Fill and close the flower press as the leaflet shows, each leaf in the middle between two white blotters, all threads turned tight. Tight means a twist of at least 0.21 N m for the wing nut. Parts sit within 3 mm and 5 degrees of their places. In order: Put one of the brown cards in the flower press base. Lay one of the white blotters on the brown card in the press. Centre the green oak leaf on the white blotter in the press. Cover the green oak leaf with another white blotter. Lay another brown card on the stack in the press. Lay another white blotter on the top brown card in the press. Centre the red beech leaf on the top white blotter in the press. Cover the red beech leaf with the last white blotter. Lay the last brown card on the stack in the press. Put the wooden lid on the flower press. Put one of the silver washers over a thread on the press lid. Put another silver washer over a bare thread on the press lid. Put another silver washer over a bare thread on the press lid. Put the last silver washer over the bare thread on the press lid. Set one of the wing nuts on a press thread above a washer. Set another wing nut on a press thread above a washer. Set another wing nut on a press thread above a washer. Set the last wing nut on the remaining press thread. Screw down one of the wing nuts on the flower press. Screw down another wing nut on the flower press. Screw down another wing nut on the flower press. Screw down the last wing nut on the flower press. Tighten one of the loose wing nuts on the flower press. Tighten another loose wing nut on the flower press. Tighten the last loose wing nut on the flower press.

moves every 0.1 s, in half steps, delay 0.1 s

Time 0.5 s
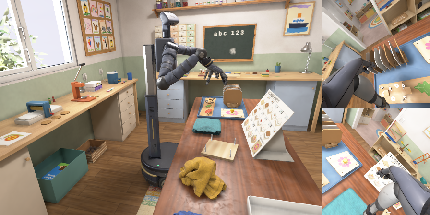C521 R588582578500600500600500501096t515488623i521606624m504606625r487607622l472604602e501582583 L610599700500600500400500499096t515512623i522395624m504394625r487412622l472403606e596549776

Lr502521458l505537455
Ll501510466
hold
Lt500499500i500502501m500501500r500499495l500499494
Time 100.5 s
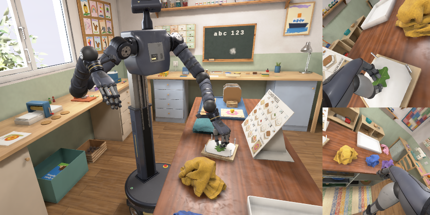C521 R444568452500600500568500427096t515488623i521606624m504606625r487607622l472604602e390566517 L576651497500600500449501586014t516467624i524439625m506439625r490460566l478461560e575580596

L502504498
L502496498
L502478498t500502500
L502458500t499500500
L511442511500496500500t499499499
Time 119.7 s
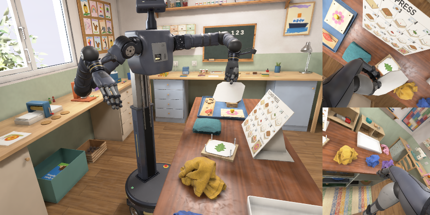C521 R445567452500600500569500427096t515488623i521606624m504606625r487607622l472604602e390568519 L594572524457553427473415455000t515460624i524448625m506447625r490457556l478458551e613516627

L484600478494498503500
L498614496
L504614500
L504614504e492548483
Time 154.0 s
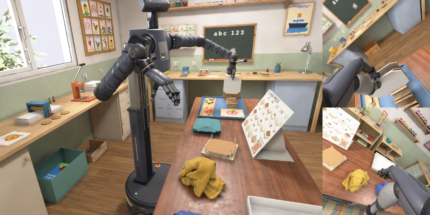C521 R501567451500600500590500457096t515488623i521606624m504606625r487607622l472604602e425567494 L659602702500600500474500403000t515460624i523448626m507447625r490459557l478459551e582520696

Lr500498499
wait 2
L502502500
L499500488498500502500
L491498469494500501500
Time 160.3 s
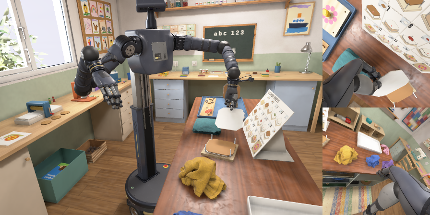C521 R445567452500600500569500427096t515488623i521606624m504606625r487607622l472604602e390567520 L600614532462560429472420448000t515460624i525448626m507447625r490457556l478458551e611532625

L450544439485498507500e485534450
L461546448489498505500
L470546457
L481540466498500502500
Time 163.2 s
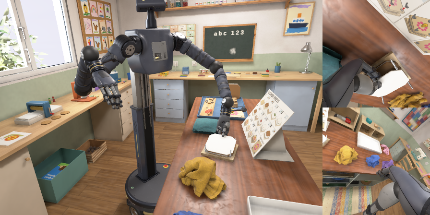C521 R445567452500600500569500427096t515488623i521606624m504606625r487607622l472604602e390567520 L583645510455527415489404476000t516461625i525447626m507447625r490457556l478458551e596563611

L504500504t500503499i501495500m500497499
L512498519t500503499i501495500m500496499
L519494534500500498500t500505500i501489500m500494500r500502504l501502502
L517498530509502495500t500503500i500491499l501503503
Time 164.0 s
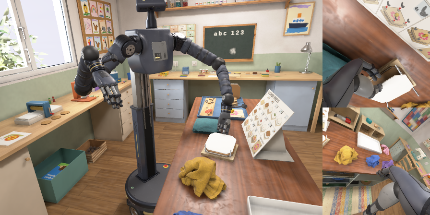C521 R445567452500600500569500427096t515488623i521606624m504606625r487607622l472604602e390567520 L587645516457540419482409464013t515467624i524439625m507439625r490459562l478461557e600557611

L499514492523502486500r500500502
L497512492515500491500r500500502l500500502e494486463
L495506487l500500501
L495504489r500501501
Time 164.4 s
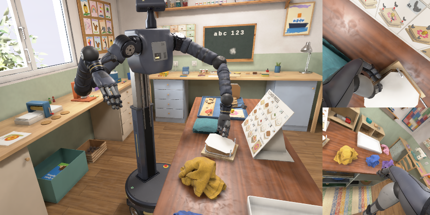C521 R445567452500600500569500427096t515488623i521606624m504606625r487607622l472604602e390567520 L586648515461557428473418450013t515467624i524439625m506439625r490459565l479461559e599553601

L498502496
L505492507
L511478515
L512458517
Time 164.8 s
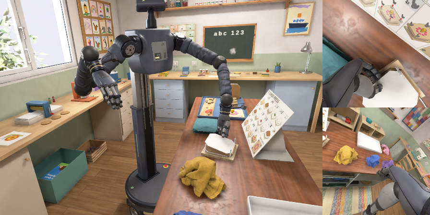C521 R445567452500600500569500427096t515488623i521606624m504606625r487607622l472604602e390567520 L586647514461557428473418449013t515467624i524439625m506439625r490460566l479461559e599553600

L510446517
L509442515
L507448513e522458522
L505458509
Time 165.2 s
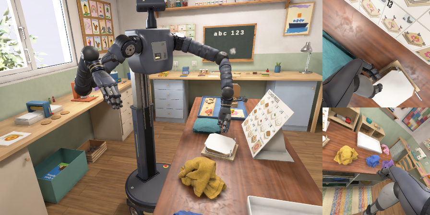C521 R445567452500600500569500427096t515488623i521606624m504606625r487607622l472604602e390567520 L588636517461557428473418449013t515467624i524439625m506439625r490460566l479461559e604546606

L504472504
L502488502
hold
hold
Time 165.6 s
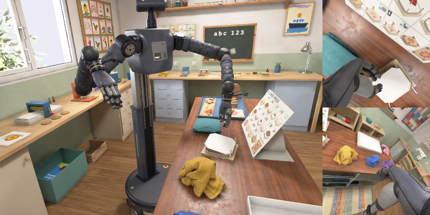C521 R445567452500600500569500427096t515488623i521606624m504606625r487607622l472604602e390567520 L588629519461557428473418449013t515467624i524439625m506439625r490460566l479461559e606541608

hold
Lt499504502i500494502m500503498
Lt499518503i498479503m499514486
Lt500533501i496466501m499519466
Lt501537497i493465496m501512458
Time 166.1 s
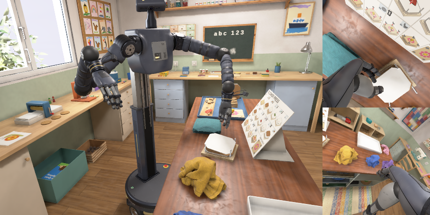C521 R445567452500600500569500427096t515488623i521606624m504606625r487607622l472604602e390567520 L588629519461557428473418450026t514479627i523424628m505450615r490460566l479461559e606541608

Lt501527496i495477495m501502467
Li496490497
hold
hold
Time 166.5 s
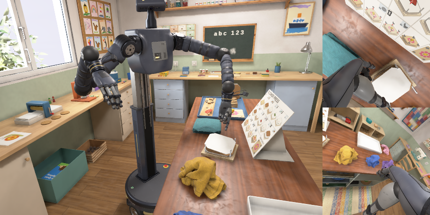C521 R445567452500600500569500427096t515488623i521606624m504606625r487607622l472604602e390567520 L588629519461557428473418450070t515511623i516396624m506457575r490460566l479461559e606541608

hold
L500504504499512492500t500493501i500511501
L499506506498522484500t500489501i500517499
L497506506498528480500t500487501i500515496
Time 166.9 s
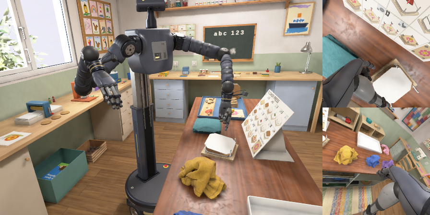C521 R445567452500600500569500427096t515488623i521606624m504606625r487607622l472604602e390567520 L588630519459559430467419452063t515507624i516403625m506457574r490460566l479461559e607541608

L497508506498530480500t499489496i499510491
L497508508498532478500t499489489i499505492
L497508508498532478500t500494492i500503493
L497508506498532478500t500497494i500501497e503484492
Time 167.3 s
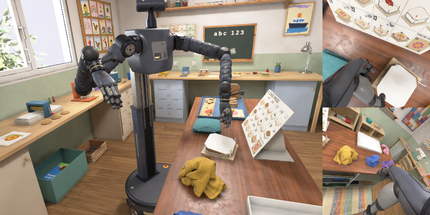C521 R445567452500600500569500427096t515488623i521606624m504606625r487607622l472604602e390567520 L587631521454564439445425463039t515491618i515417616m506457574r490460566l479461559e607540607

L495508506498530478500t500498499i500502500
L495506508498530478500t499498497i500500499
L495508508498532478500t500499497i500500499
L495508508498532478500t500500498
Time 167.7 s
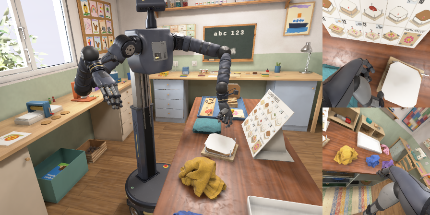C521 R445567452500600500569500427096t515488623i521606624m504606625r487607622l472604602e390567520 L586632523452571449426436479036t515488614i515419613m506457574r490460566l479461559e607538606

L495508508498532478500
L495508508498532478500e500506504
L495508506496530478500e499510508
L493508507496530478500e501506510
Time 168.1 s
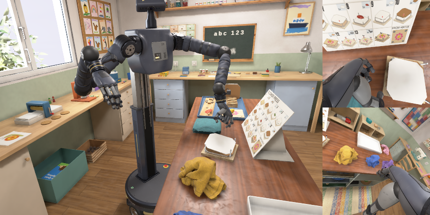C521 R445567452500600500569500427096t515488623i521606624m504606625r487607622l472604602e390567520 L585634524454579459414449499036t515489612i515418613m506457574r490460566l479461559e607538606

L495508508498532478500
L495508508498530478500
L493508507498530478500
L493508507498532478500
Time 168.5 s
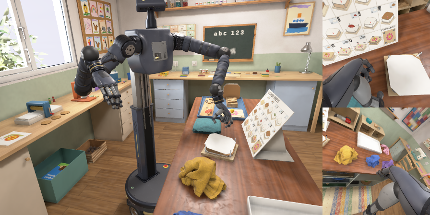C521 R445567452500600500569500427096t515488623i521606624m504606625r487607622l472604602e390567520 L583635526459585468409465521036t515489612i515418613m506457574r490460566l479461559e607540607

L493508507498532478500
L493508507498532478500e502494500
L495508508498530480500e500494496
L493508507496530480500e500504504
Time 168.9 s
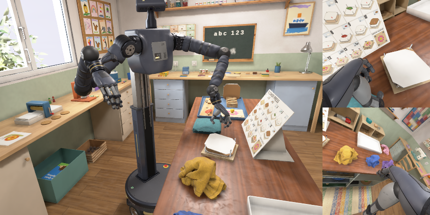C521 R445567452500600500569500427096t515488623i521606624m504606625r487607622l472604602e390567520 L582637528467591476412480543036t515489612i515418613m506457574r490460566l479461559e606540606

L493508507496532478500e500514516
L493510509498532478500e500514516
L495508510498530478500e501506512
L493508509498532478500e500500504
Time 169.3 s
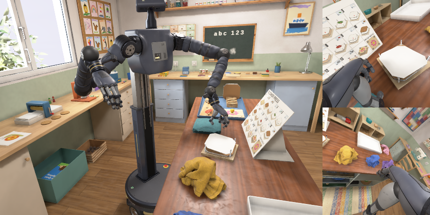C521 R445567452500600500569500427096t515488623i521606624m504606625r487607622l472604602e390567520 L581638530478595480422495563036t515489612i515418613m506457574r490460566l479461559e606542608

L493510509498532478500e499510512
L491510509498532478500e500516520
L493510509496530478500e500510516
L493510509496530480500
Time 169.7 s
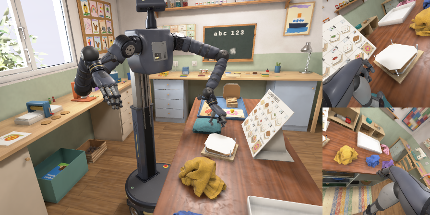C521 R445568452500600500569500427096t515488623i521606624m504606625r487607622l472604602e390567520 L580640532490598483439508579036t515489612i515418613m506457574r490460566l479461559e606544611

L493510509498532480500e501506514
L495510510498532478500e500512522
L495508510498530478500
L493508507498526482500
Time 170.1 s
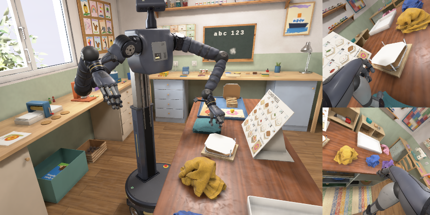C521 R445567452500600500569500427096t515488623i521606624m504606625r487607622l472604602e390567520 L579641534502598482462517591036t515489612i515418613m506457574r490460566l479461559e606547614

L495508506497520488500
L500506504499510494500
hold
hold
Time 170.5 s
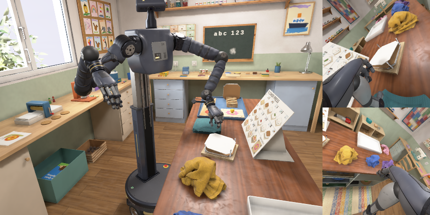C521 R445567452500600500569500427096t515488623i521606624m504606625r487607622l472604602e390567520 L578642535508598481474521594036t515489612i515418613m506457574r490460566l479461559e606547615

L500502500500500500500
B500500505
B500500515
B500500527
R506500501 L504504502 B500500537
B500500546
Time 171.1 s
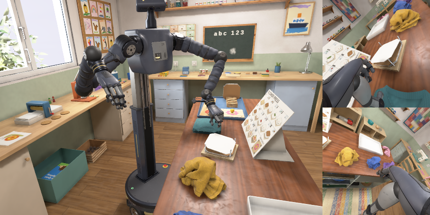C521 R451568451500600500572500430096t515488623i521606624m504606625r487607622l472604602e394567517 L580642539509598481471521593036t515489612i515418613m506457574r490460566l479461559e605547620

B500500555
R506502503 L504504502 B500500563
B500500569
L502502502 B500500574
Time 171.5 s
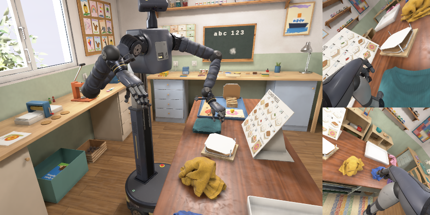C521 R475567449500600500582500442096t515488623i521606624m504606625r487607622l472604602e408567504 L589642556512598483456521587036t515489612i515418613m506457574r490460566l479461559e600547640

B500500578
L500502502 B500500580
B500500581
R508500499 B500500580
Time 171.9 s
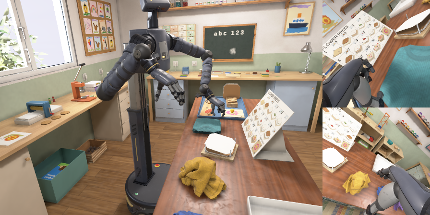C521 R510568453500600500593500462096t515488623i521606624m504606625r487607622l472604602e432567491 L596642583515598486437521575036t515489612i515418613m506457574r490460566l479461559e588547667

B500500578
B500500574
B500500569
R498502502 B501500563
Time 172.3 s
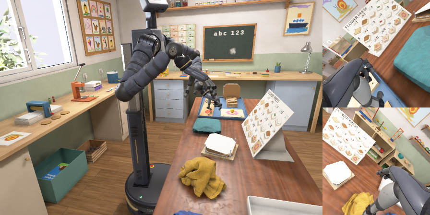C521 R544567464500600500599500485096t515488623i521606624m504606625r487607622l472604602e460565482 L597642611518598490422521559036t515489612i515418613m506457574r490460566l479461559e571547690

B501500556
B500500546
B499500536
L498500496 B500500526
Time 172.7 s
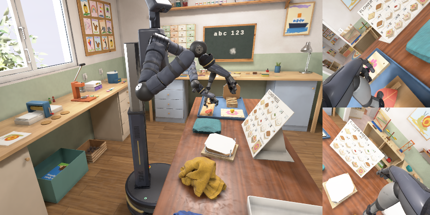C521 R566567478500600500600500502096t515488623i521606624m504606625r487607622l472604602e479567482 L595642631520598493413521545036t515489612i515418613m506457574r490460566l479461559e554547706

R503506494 B500500516
R505506494 L507504495
hold
L498502500
